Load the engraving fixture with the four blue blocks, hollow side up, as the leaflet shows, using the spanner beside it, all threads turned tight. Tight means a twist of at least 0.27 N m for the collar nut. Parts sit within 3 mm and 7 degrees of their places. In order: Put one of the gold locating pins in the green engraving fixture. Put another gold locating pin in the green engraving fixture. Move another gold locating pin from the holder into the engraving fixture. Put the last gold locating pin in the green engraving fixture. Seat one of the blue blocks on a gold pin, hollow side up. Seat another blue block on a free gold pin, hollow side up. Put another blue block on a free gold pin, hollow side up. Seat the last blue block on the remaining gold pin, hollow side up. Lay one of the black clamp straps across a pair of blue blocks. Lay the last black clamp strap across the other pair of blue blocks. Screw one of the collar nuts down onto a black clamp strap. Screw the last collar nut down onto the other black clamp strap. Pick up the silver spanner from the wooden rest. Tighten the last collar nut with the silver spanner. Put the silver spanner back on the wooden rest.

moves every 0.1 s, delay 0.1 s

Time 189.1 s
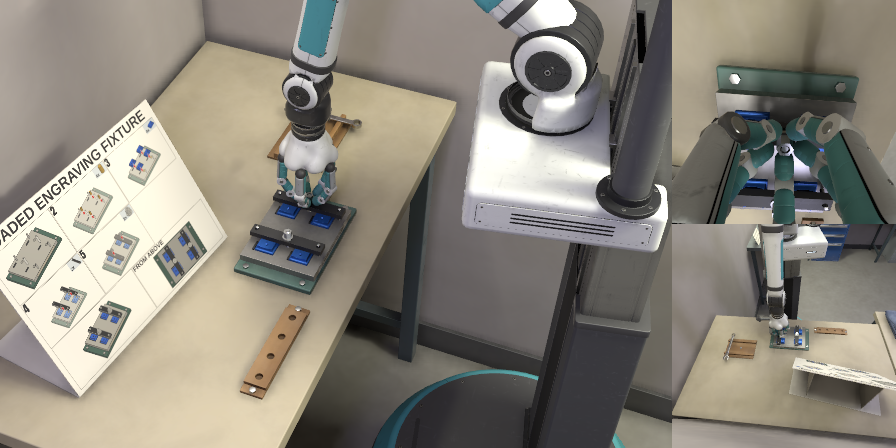C545 R495825600500600500532500405016t500484646i515495647m509513647r491513646l484495646e522665590

R501500500500522501500t500503498i495502497m497495496r503496497l505501497
R501499500500542500500t500506497i491503495m494492494r506493495l509503495
R501499500500551500500t500507496i489504494m493490493r507491494l511503494
R501499501500553500500i491503495
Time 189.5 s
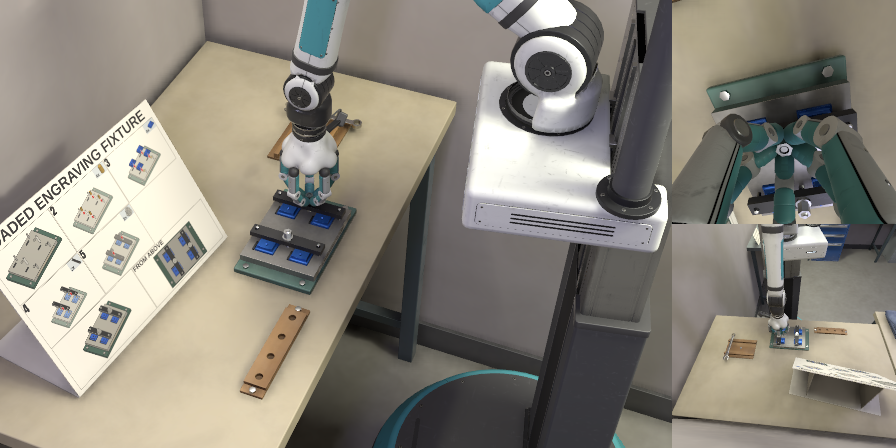C545 R495826600499600500491500400010t500487645i512496645m508510645r493512645l487496645e522665590

R501499501500552500500m493493495r504491495l509502495
R501499501499552500500
R501499501499551501500i492504495
R501499501500551500500
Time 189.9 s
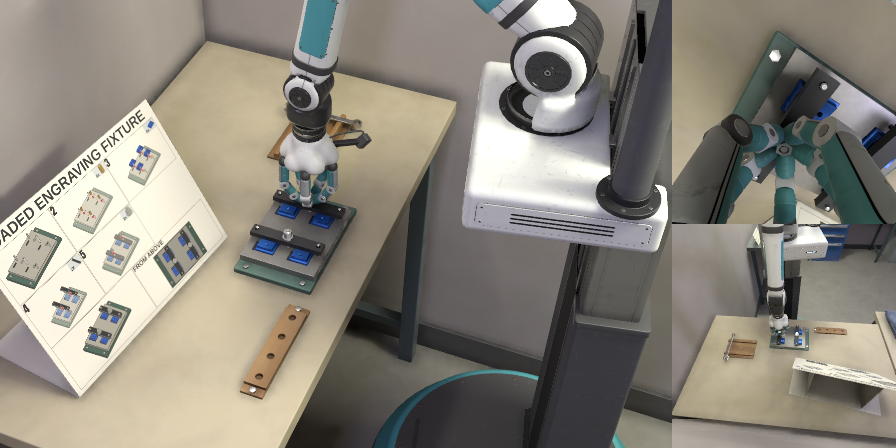C545 R495826600499600500424499435010t500487645i512496645m508510645r493511645l487496645e522665590

R500499501500551500500
R500499501500551500500
R501499501500551500500
R501499501500551501500
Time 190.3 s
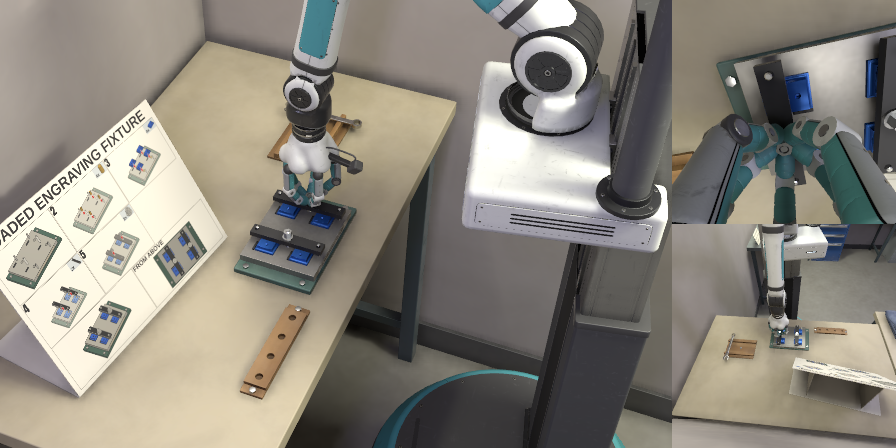C545 R495826600500600500400500505009t500487645i512496645m508509645r493511645l487496645e522665590

R501499501500551501500
R501499501500551500500m492494495r503491495
R501499501500551500500
R501499501500551500500
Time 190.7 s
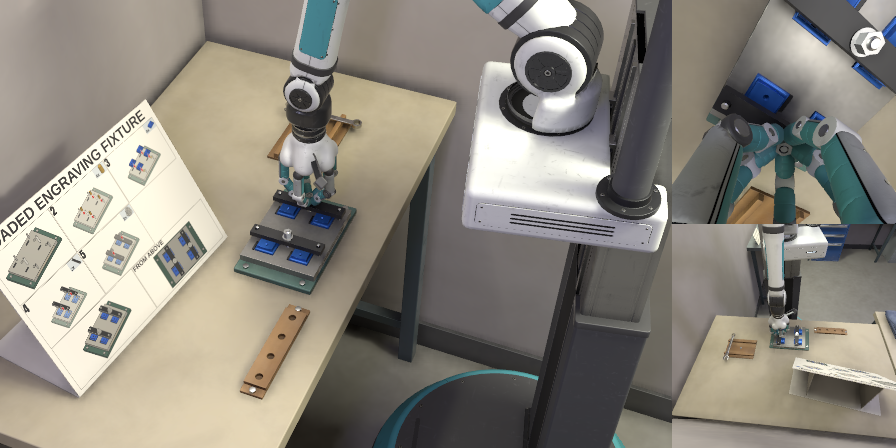C545 R495826600500600501431499573009t500487645i512496645m508509645r493511645l487496645e522665590

R501499501499552501500
R501499501499552501500
R501499501500553500500
R501499501500553500500
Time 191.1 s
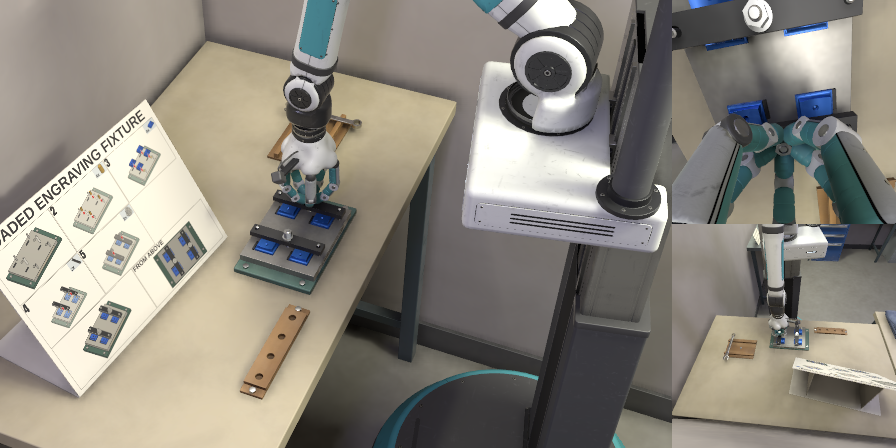C545 R495826600499600500502500600009t500487645i511496645m508509645r493510645l487496645e522665590

R501499501500553500500
R501499501500553500500
R501499501500553500500
R501499501500553501500
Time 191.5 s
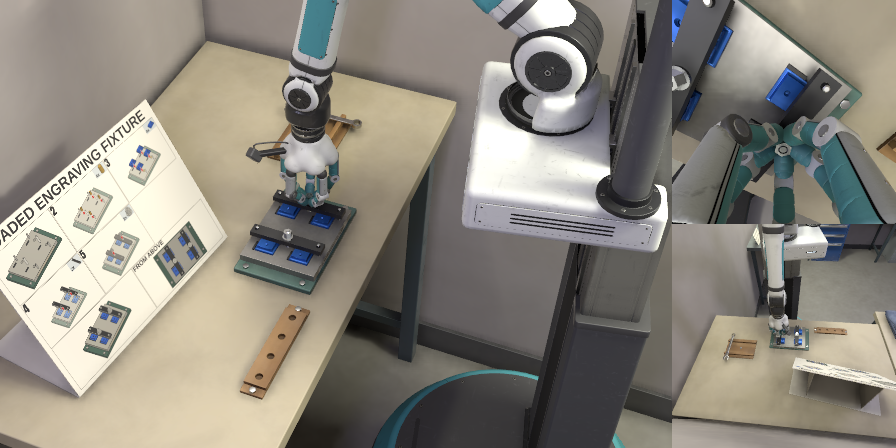C545 R495826600500600501565500576009t500487645i511496645m507509645r492510645l487495645e522665590

R501499501500553501500
R501499501499554500500
R501499501499549500500
R501499500500529500500
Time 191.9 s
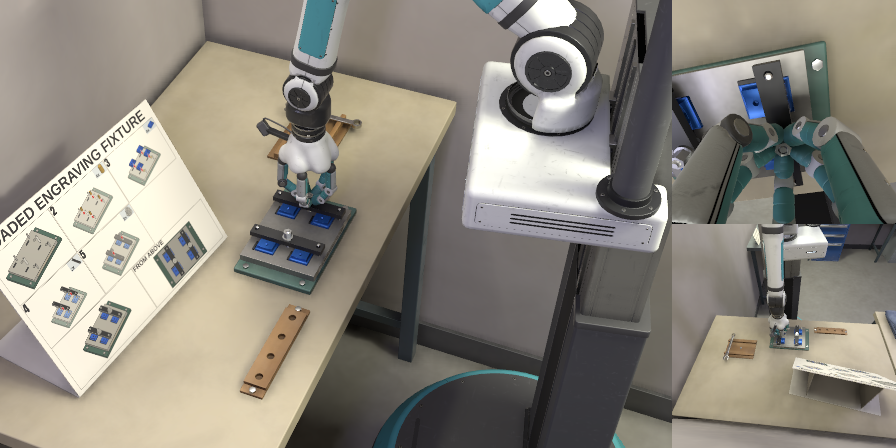C545 R495826600500600500600500497009t500487645i511496645m507509645r492510645l487495645e522666590

Ri494503496m494495495r504491494l511503494
hold
hold
R501498501t500504498i495502497m495496497r502493496l507502496
R501498501500497500500t500501499i498501499m499499499r501498499l502501499
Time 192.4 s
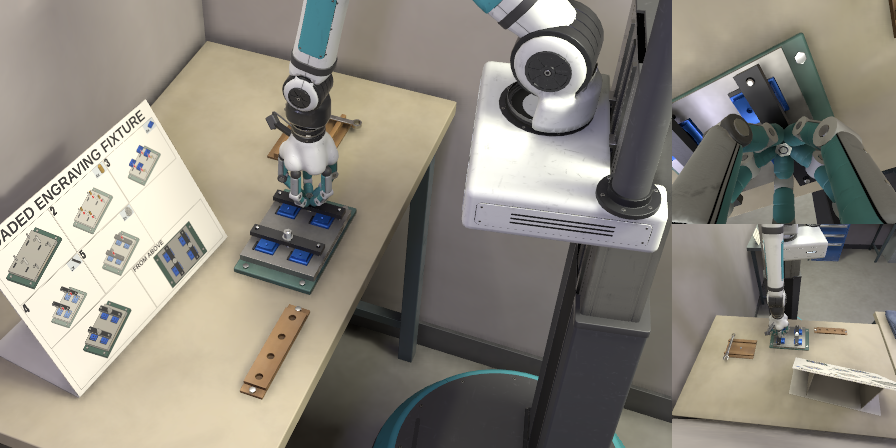C545 R495826600500600500598500481009t500487645i511496645m507510645r492510645l487496645e522666590

R501498501500478500500t500499500i501500500m501500500r500501500l499500500
R501498500500458500500
R501498500500449500500t500499500i501499500m501500500r500501500l499500500
R501499500500447500500t500499500m501500500
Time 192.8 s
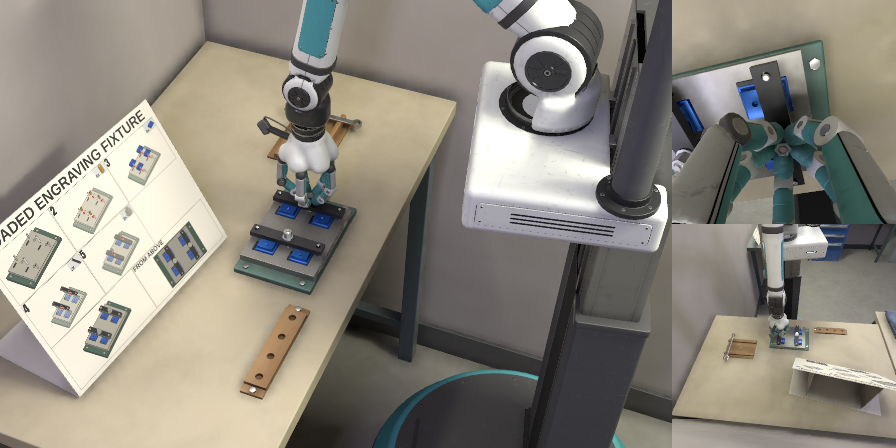C545 R495826600500600500600500503012t500486645i513496645m508511645r491511645l486495646e522665590

R501499500500447500500t500498500i501499500m501501500r499501500l498499500
R501500500500447501500t500499500
R501500501500447501500
R502499501500447500500t500499500i502499500m501502500r499502500
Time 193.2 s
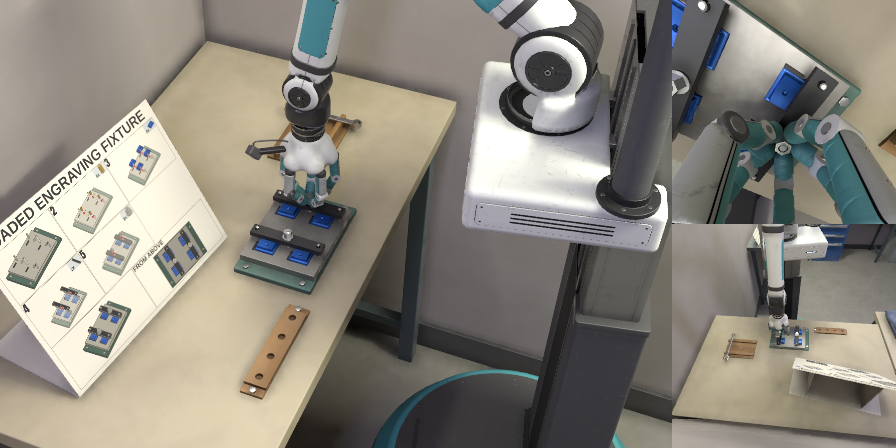C545 R494825600500600500561500579015t500484645i514495645m509512645r491513645l484495645e522665590

R501499500501446500500t500498501i503499501m502503501r499502501l499500501
R501499500501446500500
R501499500500447500500t500498501l499500501
R501499500500448500500i502500500r499501500l499500500
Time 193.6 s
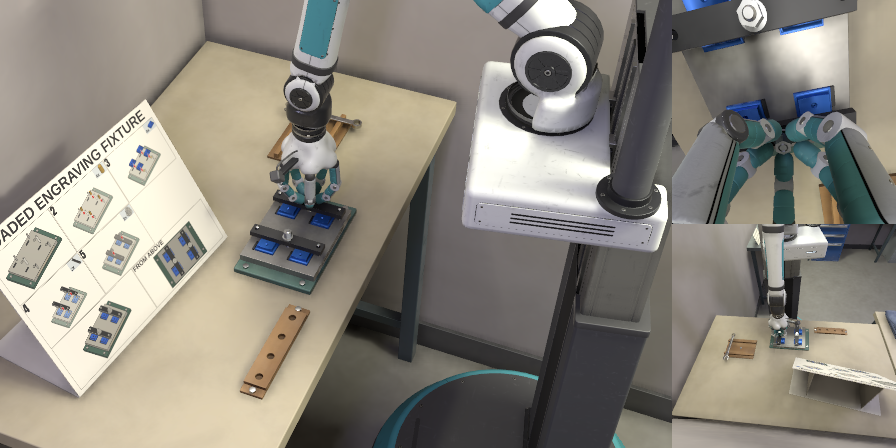C545 R495825600499600501495499600018t500483646i516495645m510514646r490514646l483494646e522665590

R501500501500449500500i502500500m500501500r499501500l499500500
R501500501500449500500
R501499500500449500500t500499500
R501499500501449500500
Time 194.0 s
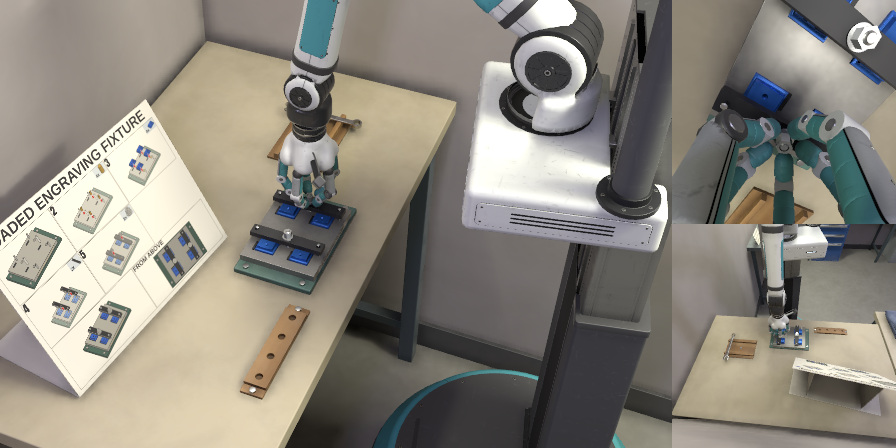C545 R495826600499600500421499561021t500481646i518494646m511515646r489515646l482494646e522665590

R501499500501449500500
R501499500500449500500i500500501
R501499500500449500500
R501499501500449500500
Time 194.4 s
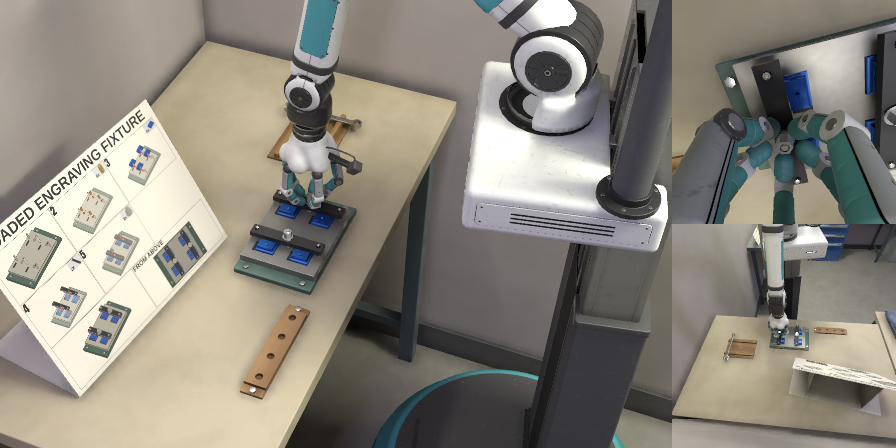C545 R495825600499600500401499490022t500480646i519494646m511515646r489515646l482494646e522665590

R501500500501449500500
R501500500501449500500
R501499500500449500500
R501499501500448500500
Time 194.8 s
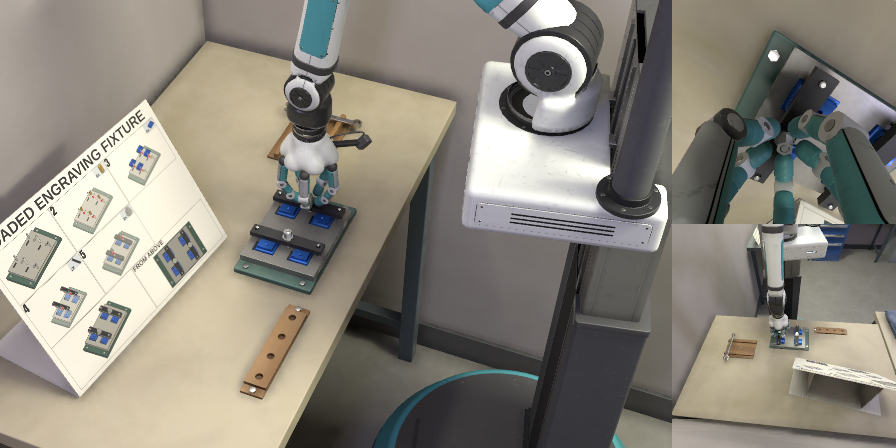C545 R495826600499600500435500424022t500480646i519494647m511515646r489515646l482494646e522665590

R501499501500447500500
R501499500500447500500
R501499500501452500500
R501499500501471500500
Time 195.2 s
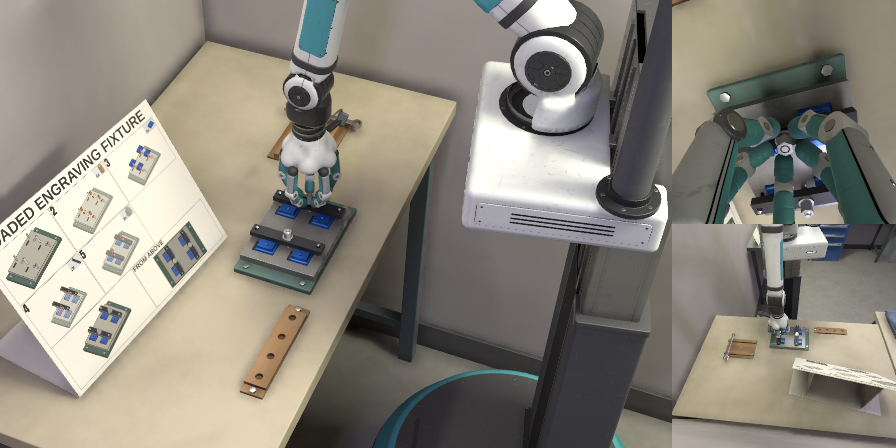C545 R495825600499600499508500400022t500480646i519494647m511515646r489515646l482494646e522665590

R501499500500490500500
hold
hold
R501500500t500501500i497501499m499499500r501499500l501500500
